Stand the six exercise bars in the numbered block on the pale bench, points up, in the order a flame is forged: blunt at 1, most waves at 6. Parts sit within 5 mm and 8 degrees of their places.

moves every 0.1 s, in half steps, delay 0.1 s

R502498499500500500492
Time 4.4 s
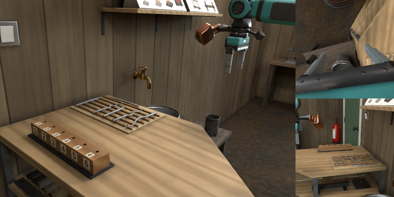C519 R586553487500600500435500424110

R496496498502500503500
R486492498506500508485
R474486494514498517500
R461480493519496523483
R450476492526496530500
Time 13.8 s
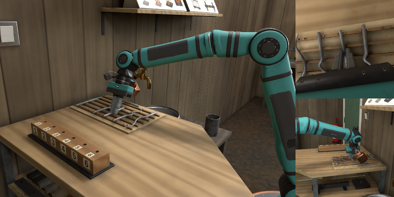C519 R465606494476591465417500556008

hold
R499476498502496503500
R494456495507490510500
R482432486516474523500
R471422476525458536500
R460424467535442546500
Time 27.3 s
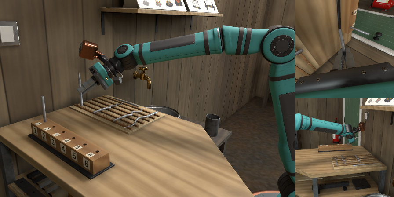C519 R434577474424555466481431430008

R479484422544434548500
R475486417545430549500
R472492412546430551500
R468498407547428552500
R463506403546428551500
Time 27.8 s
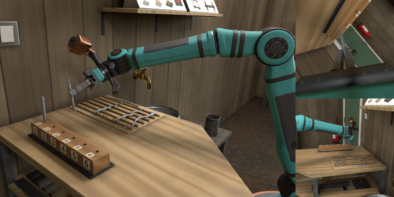C519 R429575458428545448536460416008

R462514405541434547500
R460520413535444539500
R466522431525460529500
R473520448516474518500
R485514472507486510500
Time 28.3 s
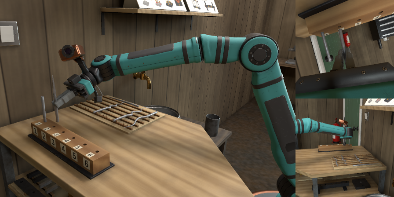C519 R421579441439542432573497432008

hold
R499500496
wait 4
R502496503
hold
hold
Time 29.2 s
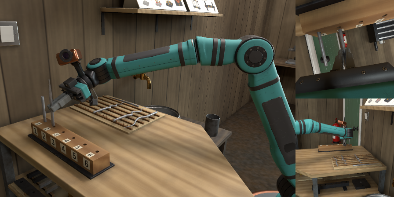C519 R420581438441541431576500435008

R502498503
R503500505
R503504505501498502500
R504508502
R503516500
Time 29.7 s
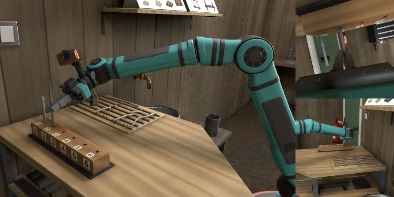C519 R420581439441541430577500436008

R503524500500500500500
R503532500
R501536502
R503534500
R503526500
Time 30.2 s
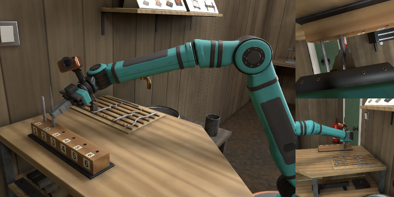C519 R420587439441542430577501436008

R503516500
hold
hold
hold
R501498502500500500510
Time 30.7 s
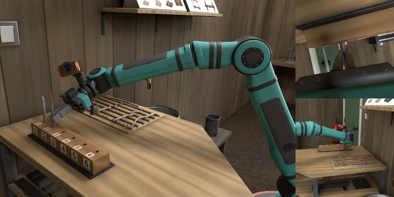C519 R420590439441541430577501436008

R501498502500500500505
hold
R503496500
hold
hold
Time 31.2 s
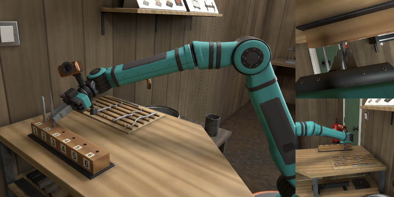C519 R420590439441541430577501436013

R511494512500500500517
R519490526
R522486545
R519484558
R504488564502500499500
R486492559
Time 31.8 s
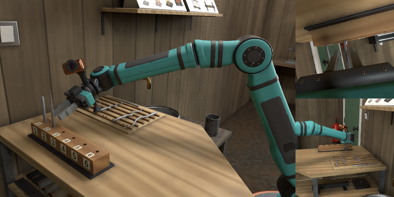C519 R422589444441542430577501436030

R464498543
R450504526
R445508502
R446508487
R455506475
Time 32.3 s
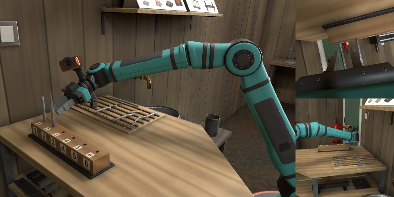C519 R416589452442543431577500436030

R467504474
R482502481
hold
hold
R502496499500500500470
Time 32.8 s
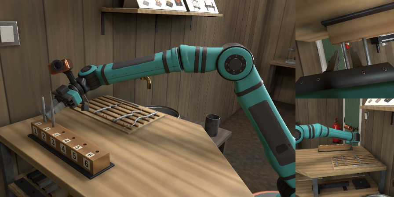C519 R409591448442543431577500436030

hold
hold
hold
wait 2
R501488502
R501478502
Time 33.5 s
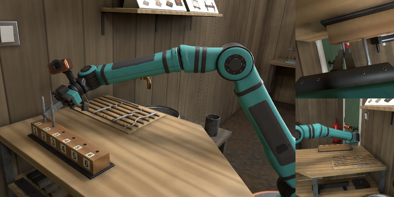C519 R409591448442543431577500436008

R501464502498502501500
R503454500
R503446500
R504444502500500500500
R514444512503500498500
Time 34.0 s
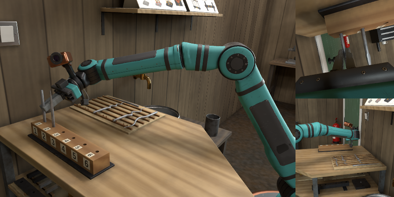C519 R409584448441542431576500435008

R526448526508500494500
R544456548515500487500
R559466566523500481500
R574478580529500475500
R583490586535500470500
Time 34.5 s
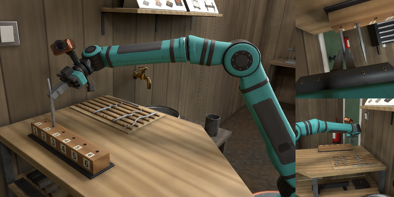C519 R415575456445552435576500435008

R587500585538500468500
R588506582542500465500
R587508578542500465500
R585512572542500465500
R584512566542500465500
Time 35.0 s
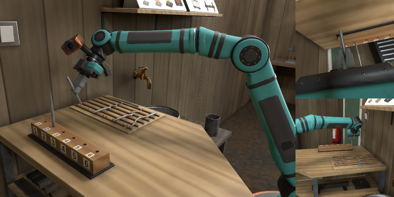C519 R432576472459578452576500435008

R580516561542500465500
R578518558541500464500
R577522553541500464500
R578522550541500464500
R575526547542498465500
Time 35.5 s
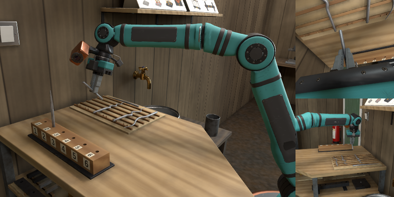C519 R448580484480595477576500435008

R571528545542498465500
R567532543542500465500
R565538542542500465500
R563542541541500464500
R561550540539500465500
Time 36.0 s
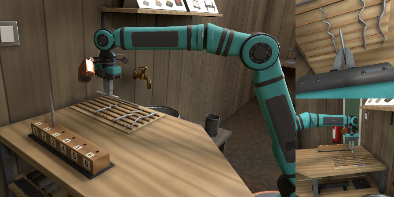C519 R461587494503600505577501436008

R555558539539500465500
R547566535535500470500
R539568527530500476500
R527562517520498483500
R517550510512500489500
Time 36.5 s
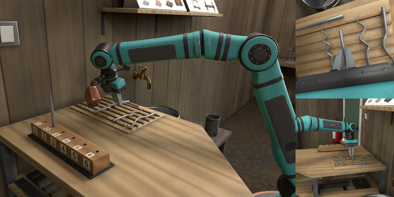C519 R471599501523593529576500436008

R509536506
R504524502503500498500
R503512500
hold
hold
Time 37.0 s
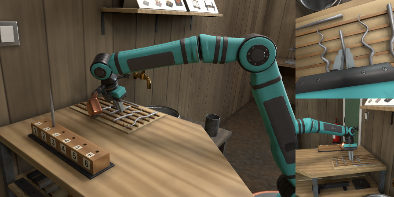C519 R472606502527591533577500436008

hold
hold
hold
R502500499
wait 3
R503502500500500500510
R503502500500500500508
hold
hold
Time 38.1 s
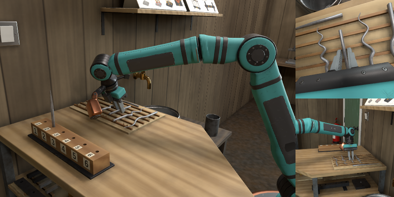C519 R472606502527590533577500436016

R501494502500500500520
R501482502500502500500
R500468500500506500500
R502454499500522500500
R503450498500540500500
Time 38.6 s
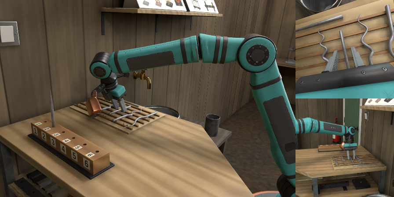C519 R472604502528590533576500435036

R503456498500564500500
R502468499500584500500
R502480499500598500500
R502488496500604500500
R502492496500604500500
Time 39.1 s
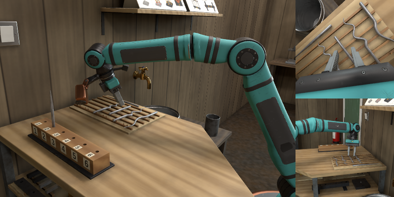C519 R472597501539591515535501406036

R502494496500604500500
R500496497500604500500
R500498497500604500500
R499498496498604501500
R499498496498604501500
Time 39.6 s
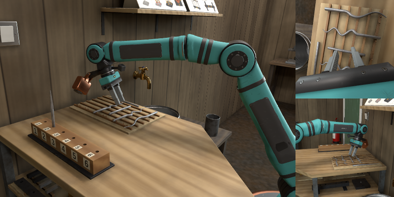C519 R472596501539591485463501407036

R499498496498604501500
R499498496500606500500
R499498496500606500500
R498500497500606500500
R498500497498604501500
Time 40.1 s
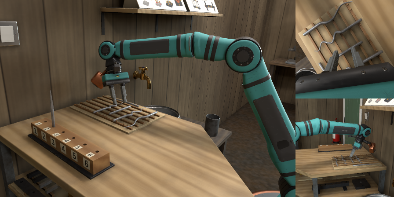C519 R472597500519591463410501456036

R499502498500604500500
R499502498501604502500
R499502498501602502500
R500502500501596502500
R500502500501586502500
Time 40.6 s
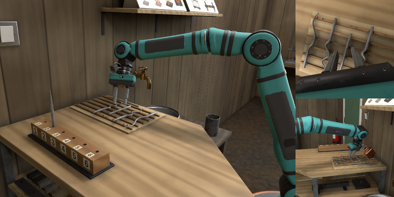C519 R471598499489591459404500527036

R500502500500570500500
R500500500500552500500
R500498500500530500500
R500500500501514502500
hold
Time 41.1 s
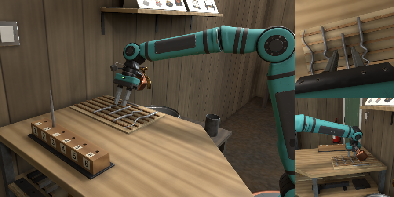C519 R471598500474591467423501564036

hold
R502496499500500500500
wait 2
R503510498
R503524498
R503534498
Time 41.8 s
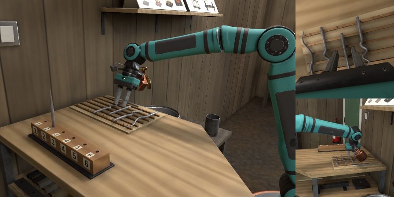C519 R471599500473591468423500564036

R503536498
R502528499
R502520499
hold
hold
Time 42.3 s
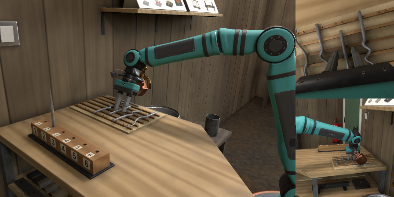C519 R471605499473591468423500564036

hold
R502498499500502500464
hold
hold
hold
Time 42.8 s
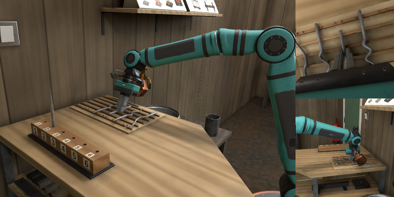C519 R471606499473591468424500565008

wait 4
R502496499
hold
hold
R499478496502496503500
R494458492506490508500
R481436484516476518500
R471426476526462530500
R458426469535446542500
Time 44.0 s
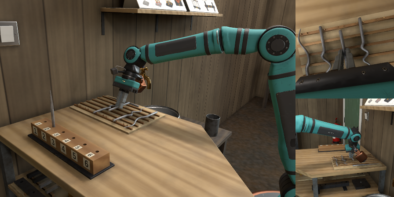C519 R469600498470591470419493559008

R452432460540438550500
R447442457543432553500
R443448455544432555500
R442454453545432556500
R442458453545432556500
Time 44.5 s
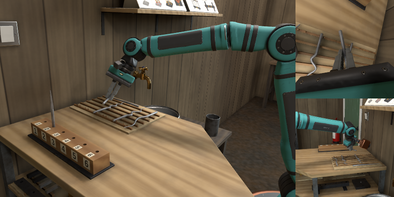C519 R459588490452585477412454512008

R444462452544432555500
R444464452544432555500
R445468453543434553500
R445472453540436553500
R445474453538438549500
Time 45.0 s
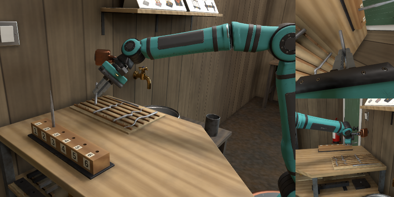C519 R447581481434571474442431457008

R445476453538438549500
R444478452539438548500
R444480452539438548500
R441484448540436550500
R437488446539434551500
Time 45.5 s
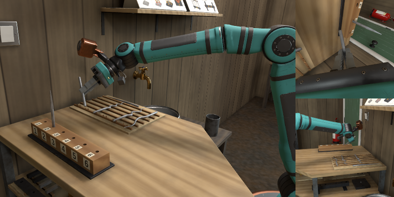C519 R436577471427557462491437423008

R432490443540432553500
R427494439541430554500
R424500434544430555500
R422506432543430553500
R426514435538438547500
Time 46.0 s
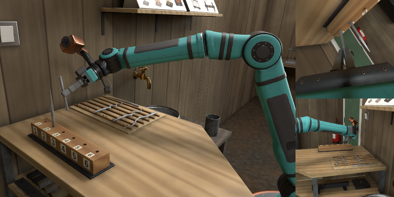C519 R421576460431546443548470418008

R433520437531446540500
R447522447521460529500
R461522459514474520500
R478514476508486511500
hold
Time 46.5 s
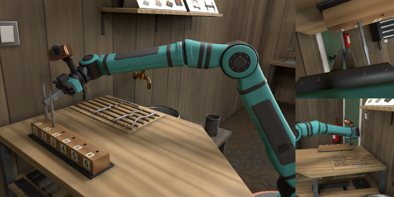C519 R409580449441543431575498434008

hold
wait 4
R504496502
hold
hold
R503500500
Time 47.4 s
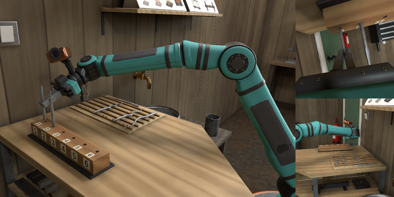C519 R409581448442543431576500436008

R503502500
R503506500
R503510500
R503516500
R503524500
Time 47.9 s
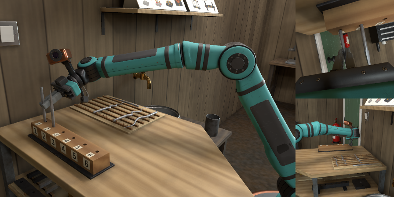C519 R409583448442543431576500436008

R501530502
R501536502
R501534502
R503528500
R503514500
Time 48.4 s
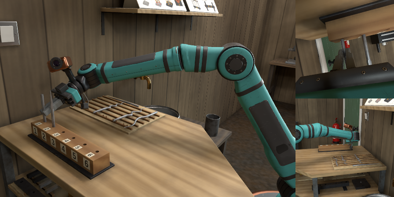C519 R409590448442543431576500436008

hold
hold
R503498500499500498510
R503498500499500498505
hold
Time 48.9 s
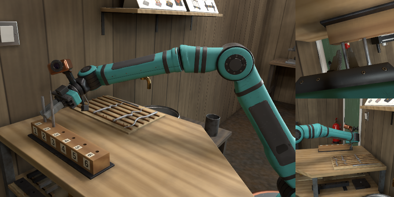C519 R409591448442543431576500436016

hold
hold
hold
hold
hold
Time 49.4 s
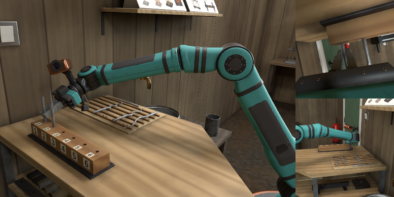C519 R409591448442543431576500436013

hold
hold
R504496502500500500517
R514488512500502500500
R525480529501504494500
R545470549502512486500
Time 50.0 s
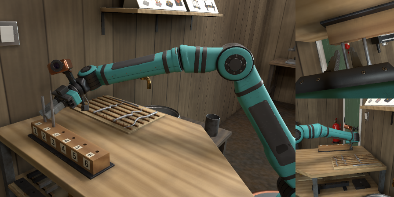C519 R409591448442543431576499435030

R558464564503520473500
R568464575504528460500
R572464581504534450500
R574474583505538445500
R576480583505540442500
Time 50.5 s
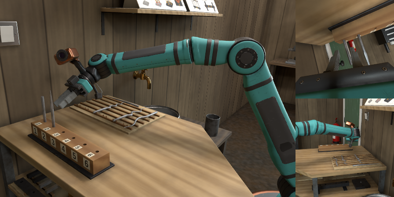C519 R420585460442555439566487426030

R579486584507540441500
R580488585507540441484
R583494589507540441500
R584498590507540441500
R587502591507540444500
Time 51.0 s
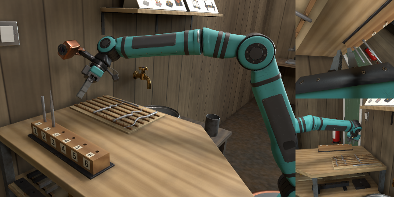C519 R435583477455578456534469411014

R588506589507540444500
R589508591507538444500
R589510591505538442500
R588516592505538442500
R587518591507538441500
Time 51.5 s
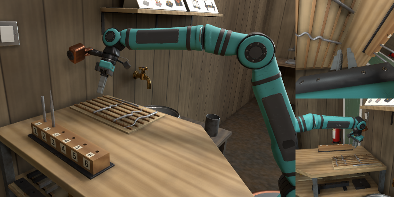C519 R452584495478592469495467406014

R587522588507538441500
R586526586506538439500
R583532586504538440500
R581536582505538442500
R573540575505534448500
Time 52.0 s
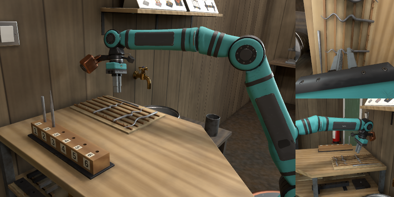C519 R469589513509596474458480412014

R565542564504530453500
R549540548502522464500
R536536533501516474500
R520522518501508484500
hold
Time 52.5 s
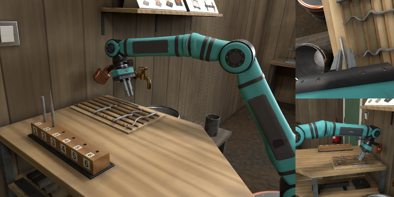C519 R481597526532590471437497422014

hold
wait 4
R500498497
hold
R502498496
R502498496
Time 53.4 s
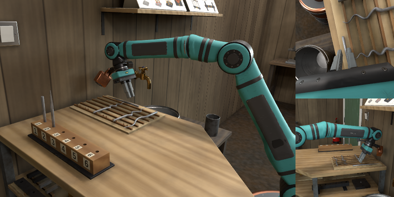C519 R482599527534589471436500423014

hold
hold
hold
R503508498501498502500
R503518498
R505526497
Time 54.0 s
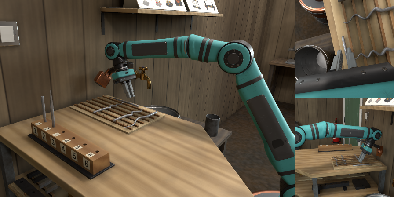C519 R482599527534590472436500423014

R503526498
R502522499
R502516499
R502514499
R502510499
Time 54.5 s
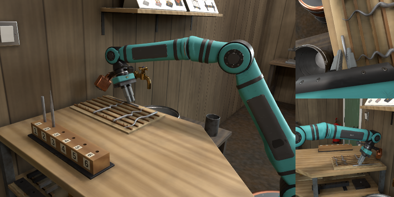C519 R482604527534590472437500423014

R502508499
R500506497
R500504497
R500502497
R502500499
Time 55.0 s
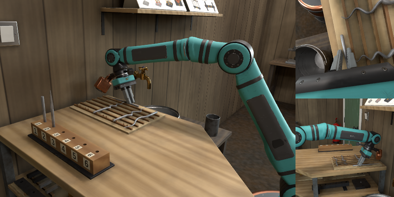C519 R482606527534590472437500423014

R502500499500500500486
R502498499
hold
hold
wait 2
R498478494500498503500
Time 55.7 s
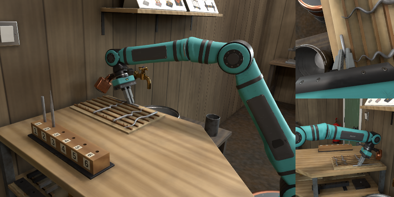C519 R482607527534590472437500423008

R495458486499494508500
R487436468498488518500
R478426449498480531500
R468428427497470544500
R460432413495464552500
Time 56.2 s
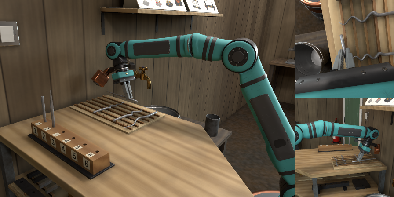C519 R480598522527593473443493418008

R455442402496462557500
R453448396495460558500
R450456391495460558500
R447458388493460559500
R446464386493460559500
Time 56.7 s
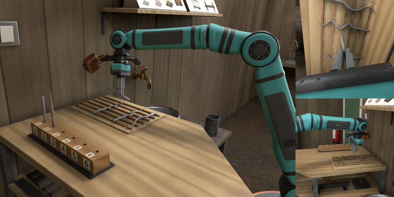C519 R471587502498596474474474407008

R445466385493462559500
R444470383495462558500
R444474383493462556500
R443476381493462556500
R443480381493460556500
